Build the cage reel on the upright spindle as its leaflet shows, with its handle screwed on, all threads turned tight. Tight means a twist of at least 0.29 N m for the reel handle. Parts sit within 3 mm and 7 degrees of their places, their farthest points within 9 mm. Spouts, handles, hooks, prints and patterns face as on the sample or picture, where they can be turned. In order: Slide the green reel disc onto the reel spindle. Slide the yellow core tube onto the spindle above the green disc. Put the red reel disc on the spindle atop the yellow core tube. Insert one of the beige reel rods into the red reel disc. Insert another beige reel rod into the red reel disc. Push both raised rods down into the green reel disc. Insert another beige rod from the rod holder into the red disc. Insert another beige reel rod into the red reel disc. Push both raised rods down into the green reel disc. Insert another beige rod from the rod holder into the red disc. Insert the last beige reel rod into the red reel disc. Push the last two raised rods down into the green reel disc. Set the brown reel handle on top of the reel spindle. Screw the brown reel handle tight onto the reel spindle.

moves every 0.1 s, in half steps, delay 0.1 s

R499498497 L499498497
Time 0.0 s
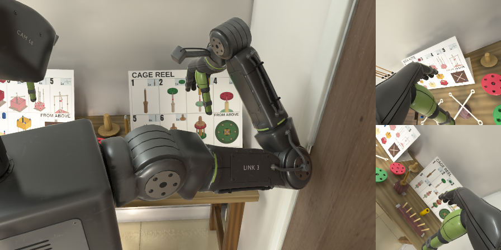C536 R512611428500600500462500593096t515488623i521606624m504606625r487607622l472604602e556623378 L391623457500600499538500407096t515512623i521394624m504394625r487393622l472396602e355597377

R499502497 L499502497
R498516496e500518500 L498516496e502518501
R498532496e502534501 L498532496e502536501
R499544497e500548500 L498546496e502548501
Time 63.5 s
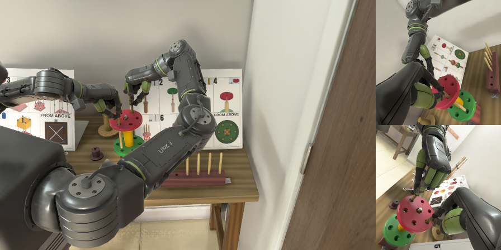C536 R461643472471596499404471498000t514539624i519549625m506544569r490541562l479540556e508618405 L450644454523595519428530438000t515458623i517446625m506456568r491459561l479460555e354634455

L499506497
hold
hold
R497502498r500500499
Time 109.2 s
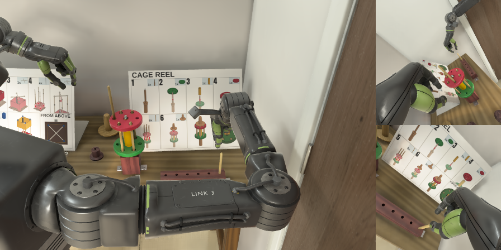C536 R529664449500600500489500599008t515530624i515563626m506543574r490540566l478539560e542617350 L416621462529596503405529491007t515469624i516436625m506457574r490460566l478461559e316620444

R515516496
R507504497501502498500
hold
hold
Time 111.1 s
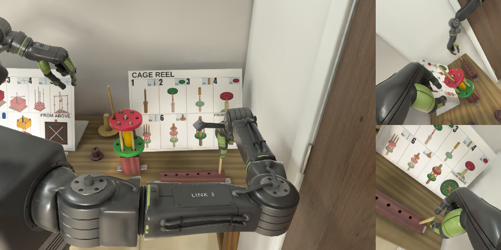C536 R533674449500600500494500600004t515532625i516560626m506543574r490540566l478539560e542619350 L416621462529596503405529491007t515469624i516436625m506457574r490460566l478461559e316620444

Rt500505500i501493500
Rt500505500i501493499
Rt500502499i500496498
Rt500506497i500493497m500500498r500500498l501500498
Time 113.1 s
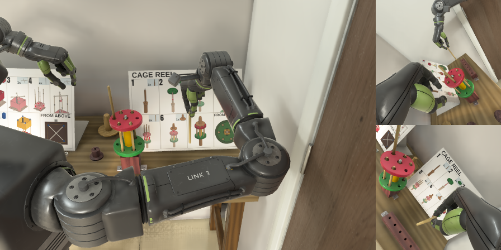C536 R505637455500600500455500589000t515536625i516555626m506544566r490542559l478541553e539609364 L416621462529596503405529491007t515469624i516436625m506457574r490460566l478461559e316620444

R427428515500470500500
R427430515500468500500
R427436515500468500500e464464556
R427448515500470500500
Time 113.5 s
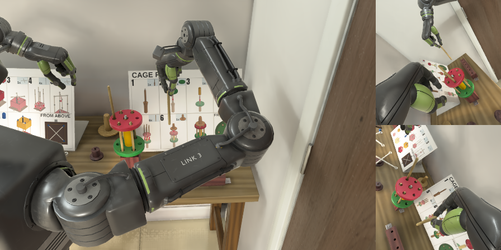C536 R488622459500600500434500575000t515536625i516555626m506544566r490542559l478541553e533603377 L416621462529596503405529491007t515469624i516436625m506457574r490460566l478461559e316620444

R428464514500470500500
R431482513502470501500
R438496513502474501500
R450504509500480500500
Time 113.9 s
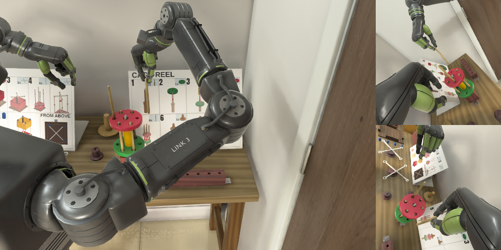C536 R473615462500600500419500559000t515536625i516555626m506544566r490542559l478541553e524598388 L416621462529596503405530491007t515469624i516436625m506457574r490460566l478461559e316620444

R462510506500484500500
R476512503502490501500
R488508499502494501500
R497502498
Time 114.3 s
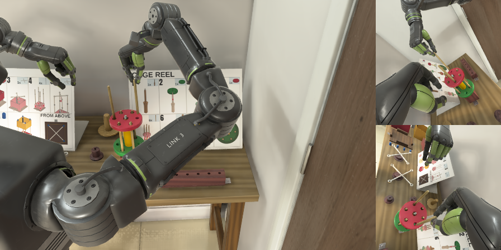C536 R465618464500600500413500550000t515536625i516555626m506544566r490542559l478541553e520599394 L416621462529596503405530491007t515469624i516436625m506457574r490460566l478461559e316620444

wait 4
R502498497
R503500495
hold
R502498497
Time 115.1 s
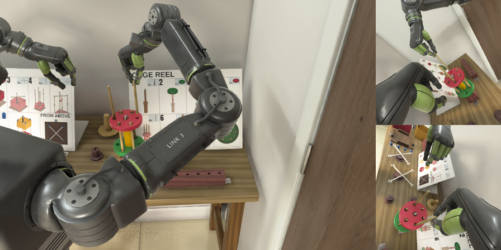C536 R465618464500600500413500549000t515536625i516555626m506544566r490542559l478541553e520600394 L416621462529596503405530491007t515469624i516436625m506457574r490460566l478461559e316620444

hold
hold
R498502496
R498508496
R499514494
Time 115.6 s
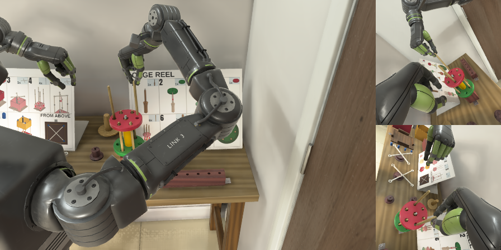C536 R465619464500600500413500549000t515536625i516555626m506544566r490542559l478541553e520600394 L416621462529596503405530491007t515469624i516436625m506457574r490460566l478461559e316620444

R501516496
R503514499
R506510502
R508506503
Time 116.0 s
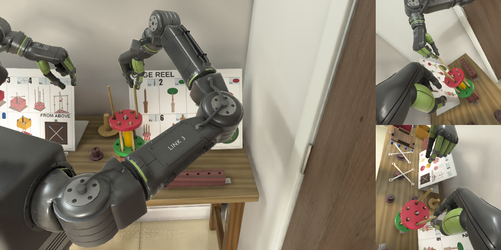C536 R465622464500600500413500549000t515536625i516555626m506544566r490542559l478541553e520602394 L416621462529596503405530491007t515469624i516436625m506457574r490460566l478461559e316620444

R507502500
hold
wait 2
Rt500504499i501497499
R501500498t499500500i500499500
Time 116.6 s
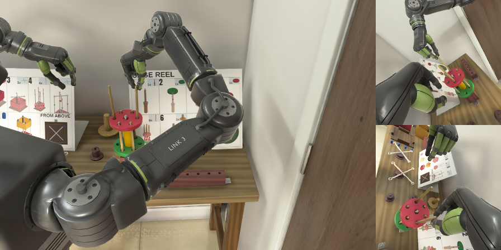C536 R466623465500600500413500549000t515536625i516555626m506544566r490542559l478541553e521602394 L416621462529596503405530491007t515469624i516436625m506457574r490460566l478461559e316620444

Rt500498500i500502500
Rt500496500i499504500
Rt501492499i499509499m500500502r500500502l500500501
Rt501494499r500500503l501498503
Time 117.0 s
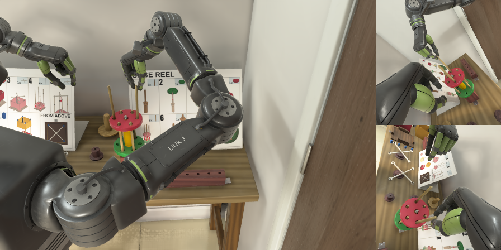C536 R466623465500600500413500549001t515534625i516556626m506544566r490542559l478541553e521603394 L416621462529596503405530491007t515469624i516436625m506457574r490460566l478461559e316620444

Rt500498500i499505500m500501503r500500504
Rm500500502l500500503
R499492497m500500502r500500502l500500502 L504498498
R499482497m500500502r500500502l500500502e496484502 L514496497
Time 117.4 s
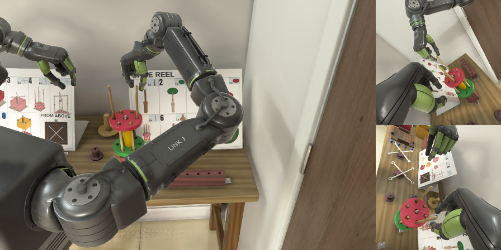C536 R466623465500600500413500549010t515529624i515564626m506545569r490541563l479539557e521603394 L416621462529596503405530491007t515469624i516436625m506457574r490460566l478461559e316620444

R501474496501500503500m500500502r500500502 L530494499
R502470497504500508500m500500502 L549492499
R505476496507500514500m500500502r500499501l501500501 L567488502
R507488493513500521500r500499501 L581486502
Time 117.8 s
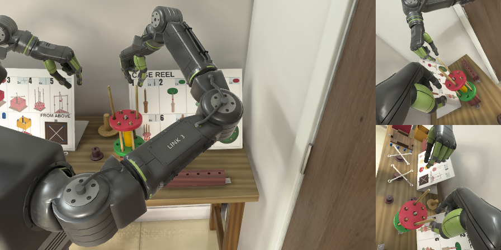C536 R466619465497600502413497549009t515530625i515564626m506544572r490541565l478539559e521600393 L422621462529596503405529491007t515469624i516436625m506457574r490460566l478461559e322620448

R506496492515500525500t500506500i501493500m500499502 L581486502t500495500i500503500
R504498491513500523500 L570488500
R500498493511500520500t500506500i501493500 L554490498
R499498494508500513500t500506500i501493500 L534492499t500496500i500503500
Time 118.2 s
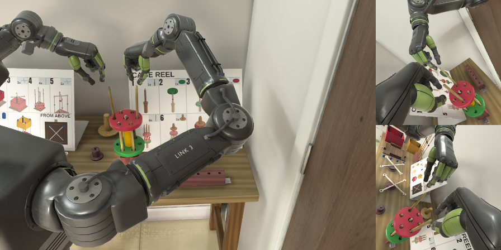C536 R467617464481598511415478548002t515534625i516559626m506544574r490540566l479539559e526607388 L439618463529596502405529491003t515466624i516438625m506457574r490460566l478461559e338618455

R498498496503500507500t500505500i501493500 L516496498t500496500
R497498498501500503500t500505500 L503498499t500496500i500503500
Rt500503499i501495499 Lt500496500i500503500
Rt500508497i501491497m500500499r500500499l500500499 Lt500496500i501503500
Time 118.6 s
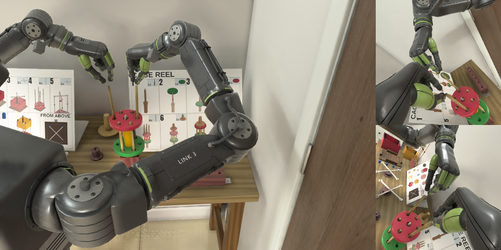C536 R466617464474596514417471547000t515539625i517552626m506544574r490540566l479539559e527610387 L444618463529596503405529491000t515461624i516441625m506457574r490460566l478461559e343617456

Rm500500497r500500497l500500497 Li501503500
Rt500505498i500495498 Lt500498500i501503500
Rm500500497r500500497 L499498497i500504500
R497498498i501495499m500500497r500501498l500501498 Lt500499500i500504500
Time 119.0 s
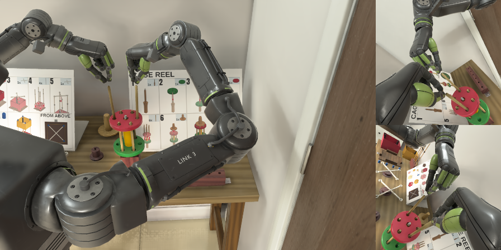C536 R466617464474596514417471547000t515540624i517551625m506544572r490540563l479539557e527610386 L444618464529596503405529491000t515458625i517444626m506457574r490460566l478461559e343618456

Rm500500497r500501498 Lt500496499i500503499
Rt501504499i501495499 Lt501490497i501509497m500500498r500499498l501500499
Lm500500497r500500497l501499497
Lt501495498i501504498m500500497
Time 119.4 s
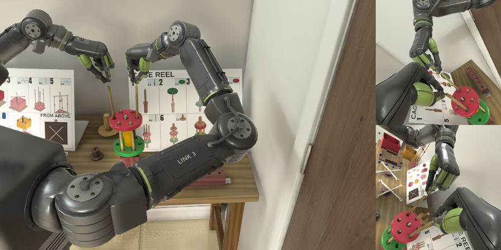C536 R466617464475596514417471547000t515540624i517551626m506544568r490541561l478540555e527610387 L444618463529596503405529491000t515457625i516446626m506457574r490460566l478461559e343618456

Lm500500497r500500497l500500497
R501500498t500504498i500498499m500500501 L499500497m500500497l500500498
R504502498t500504499r500500501l501499501 L499502497t500496498i500504499m500500497r500499498
R506504499i500499500m500500502r500500502 L498506496
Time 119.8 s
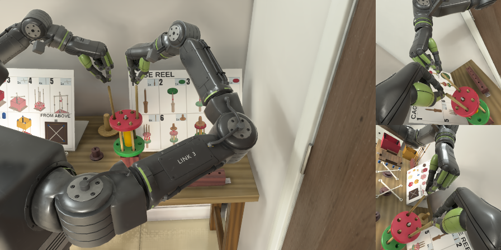C536 R466617464475596514417471547000t515539625i517550625m506544568r490541561l478540555e527610387 L444618463529596503405529491000t515457624i517446625m506456570r490460562l479460555e343618456

R507506497m500500502l501499502 L498510496
R507508497t500504498i500501500m500500502r500500502 L498510496i501504499
R504510498t501505498i501499499l500500501 L498510496
R501510498m500500499r500500499l500500499 L499510497
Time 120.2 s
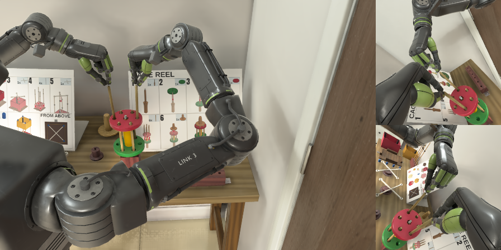C536 R468619464475596514417471547000t515539625i517550625m506543571r490541563l479539557e528611386 L444620463529596503405529491000t515457624i516446626m506456568r491459561l479460555e342619456

R499510497m500500499r500500499l500500499 L498510499
R498514496t500505499 L499514497
R497520498 L499520497
R496526499i500501500 L501526498
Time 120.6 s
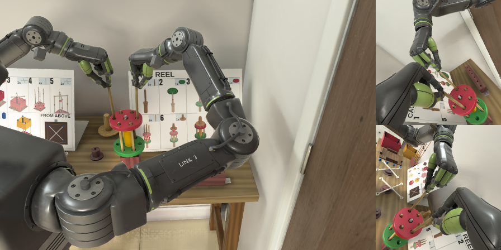C536 R468621464474596515417471547000t515538624i518549625m506544570r490541562l479539556e528613385 L444622463530595503405530491000t515457624i517446626m506456568r491459561l479460555e341620456

R496528499t500504498i500502500e503506495 L503530499
R494530498m500500501r500500501l500500501 L503532499i500503499
R494530498 L501532498t500496499
R497530498t500505498i500500499 L502532497
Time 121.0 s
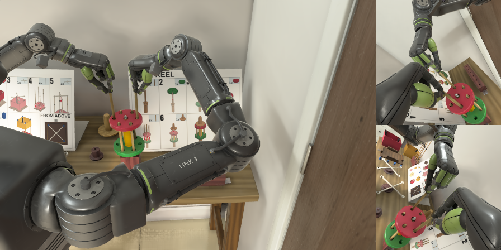C536 R467626464474596515417470547000t515538624i518549625m506543570r490541563l479539556e529614384 L444627463530595503405530491000t515457624i517446626m506456568r491459561l479460555e341623455

R497530498m500500499r500500499l501500499 L502532497i501503499
R498530499m500500498r500500498l501501498 L501530498
R498528499 L498530499t501497499
R498522499i500501500 L498524499
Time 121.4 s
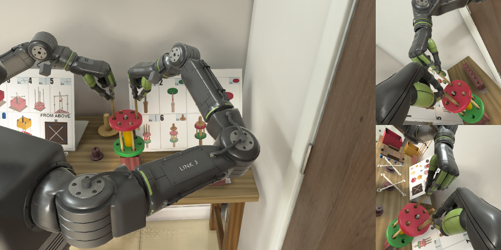C536 R466632464474596515417471547000t514538624i518548625m506544570r490541562l479540556e529617384 L445633462530595503405530491000t515457624i517445626m506456568r491459561l479460555e340626454

R498516499m500500499 L498516499
Rr500501499 L498510499
hold
hold
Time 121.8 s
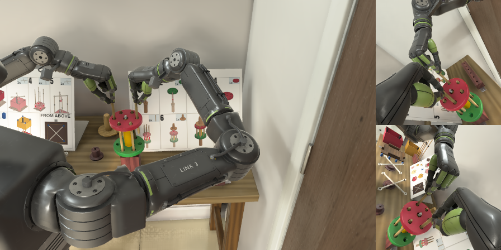C536 R466635464474596514417471547000t514538624i518548625m506544569r490541561l479540555e529619383 L445636463530595503405530491000t515457624i517445626m506456568r491459561l479460555e339628454

R499508497 L498510499
R500512500t500504499i500502500 L498514499
R500518500i500502500 L498520499e492504497
R498522499 L497526501
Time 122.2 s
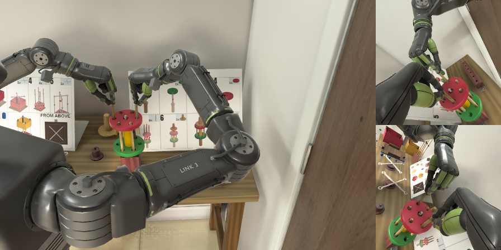C536 R466636464474596515417471547000t514538624i518549625m506544568r490542561l479540555e529620383 L445637462530595503405530491000t515457624i517445626m506456568r491459561l479460555e339628453

R498526499i500502500 L497528501
R497528501t500504498i500502500 L498530499
R500528500i500502500 L498530499
R498524499i500502500 L498528499
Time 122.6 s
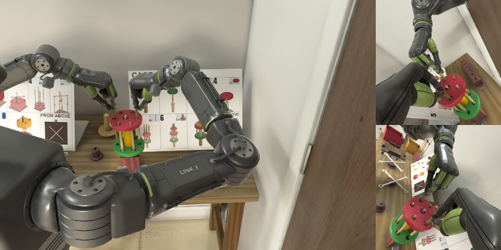C536 R466641464474596514417471547000t514537624i518549625m506544568r490542561l479540555e529622383 L444642463530595503405530491000t515457624i517445626m506456568r491459561l479460555e337630452

R498520499i500502500 L498524499
R498516499i500502500 L498518499
Ri500502500
Ri500502500
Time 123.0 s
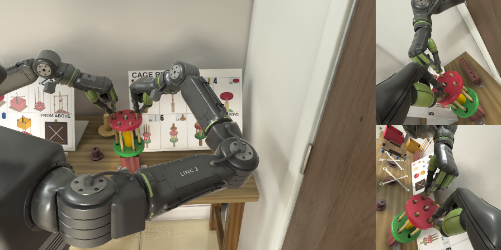C536 R466644464474596514417471547000t514537623i518548625m506544568r490542561l479540555e529624382 L444645463530595503405530491000t515457624i517445626m506456568r491459561l479460555e337632452

Ri500502500 L498506499
Ri500502500
Ri500502500
Ri500502500
Ri500502500
R498504499 L498506499
R498506499 L498508499
R499506497 L498508499
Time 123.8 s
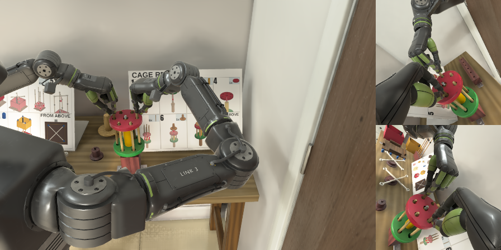C536 R466645464475596515417471547000t514537623i518548625m506544568r490542561l479540555e529624382 L444646463530595503405530491000t515457624i517445626m506456568r491459561l479460555e337632452

R499506497 L498510499
R498508499 L498510499
R498508499 L498510499
R498508499 L498510499
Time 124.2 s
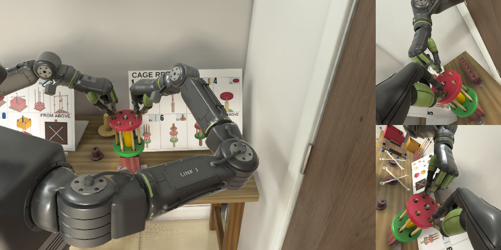C536 R466646464475596515417471547000t514537623i518548625m506544568r490542561l479540555e529625382 L444647463530595503405530491000t515457624i517445626m506456568r491459561l479460555e336633451

R498508499 L498510499
R498510499 L498512499
R498512499 L498514499
R498514499i500503500 L498514499
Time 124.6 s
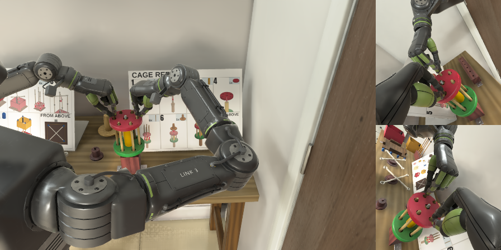C536 R466647464475596515417471547000t514537623i518549625m506544568r490542561l479540555e529625382 L444648463530595503405530491000t515457624i517445626m506456568r491459561l479460555e336633451

R499512497i500503500 L498512499
R499510497i500503500 L500510500
Ri500502500
Ri500502500 L498508499
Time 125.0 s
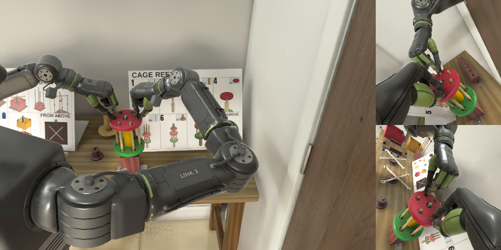C536 R466648464475596515417471547000t514538623i518549625m506544568r490542561l479540555e529626381 L444649463530595503405530491000t515457624i517446626m506456568r491459561l479460555e336634451

Ri500502500 Lt501491497i501509497
Ri500502500 Lt501485494i502515494m500499499r499499498l500499499
Ri500502500 Lt502484494i503516494m500500497r499500497l500499498
R498502499i500502500 L498504499t501487495i502513495m500500497r500500497
R498498499 L498498499t501491497i501510496m500500498r500500498
R500490500t500499500i500507501m500500501r500499501l500500501 L498490499t500498499i499505498m500500501r500500501l501500501
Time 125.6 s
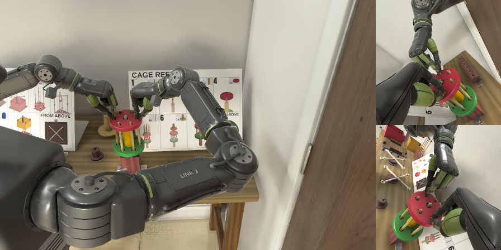C536 R466648464475596514417471547000t514538623i518549625m506544568r490542561l479540555e529626382 L444649463530595503405530491000t515455624i518446626m506456565r490459558l478459553e336634451

R503480499497502501500t500491500i499515502m500500504r500499503l500499502 L496480502499496502500t501510501i499494500m500500502r500501504l501501504
R510476500493506503500t500487500i498523502m500500506r500499505l500498503 L490474508501488503500t500519501i498486500m500500507l500501503
R517478500488510504500i497518501l500499503e503482499 L483474515501482503500t500518500i498485500m500499505r500502504
R528486502484514506500t500494500i498509498e504484498 L477478523499474504500t500512500m500500504r500501503l500500502
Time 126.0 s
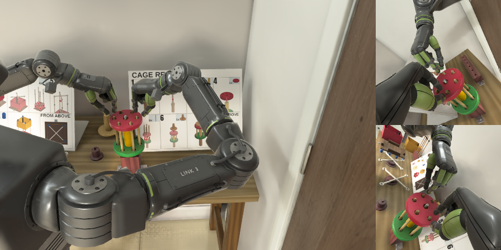C536 R468645464474596511419472551010t514528623i517564628m506543573r490540565l479539558e529624382 L443645464528596504405528485005t515468625i516438625m506456569r490460562l479460556e336632452

R537494503480518508500t500499500i499501498e504488498 L472484527498468506500m500500502r500500502
R541500504476518510500t500501501l500500501 L471490529498468506500i500499500m500500502r500500502
R541498504476518510500i499500500 L473488530498468506500m500500502r500499502l500500502
R538498504478518511500t500502501i499500500 L476488525499472504500
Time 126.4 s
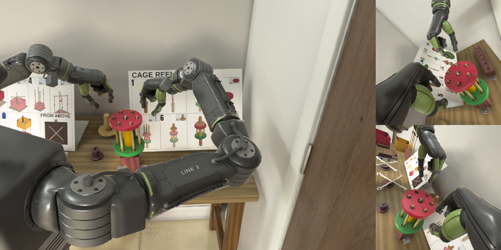C536 R476644465468595499428476565015t514526624i516568626m506544574r490540566l478539559e530622381 L436643471522597509410524463017t515475624i515431625m507456573r490461565l479460558e333628451

R538498504479518513500 L479490520499476504500
R534500504483516510500 L485494514498484503500m500500501l501501501
R528500502486512507500 L491496506499490502500
R519498501489508505500t501501500 L494496501
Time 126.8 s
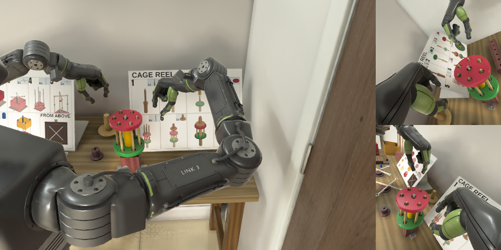C536 R484644466459591490439481577013t514527624i515568626m506544574r490540566l478539560e530621381 L432641475518598510416521449017t515476624i515431625m507456574r490460566l479461560e332626451

R510498500495506504500
R504498498 L498498499
hold
R499498497500500500500
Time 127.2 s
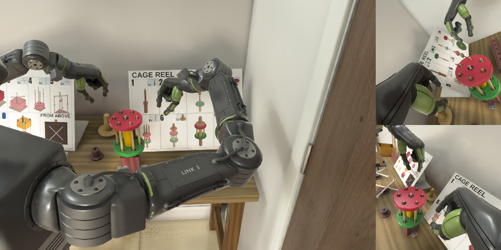C536 R486644466457589488442482580013t515528624i515568626m506544574r490540566l478539560e530621381 L432641476518598511417521448017t515476624i515431625m507456574r490460566l479461560e332626451

hold
R498498499
Lt500504501i500495501m499500504
Lt500515502i500485502m499499520
Lt500527501i503473501m498478542
Lt500531498i506471498m498445545
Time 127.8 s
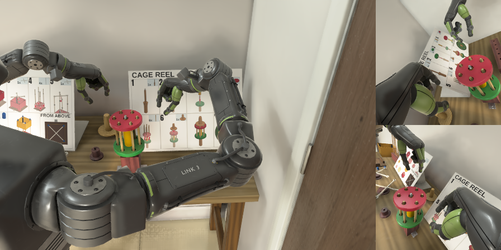C536 R486644466457589488442482580013t515528624i515568626m506544574r490540566l478539560e530621381 L432641476518598511417521448030t515484626i515420627m506457587r490460566l479461560e332626451

Lt500523496i506480496m500447529
Lt500512497i506490497m502458509
Lm502481500
hold
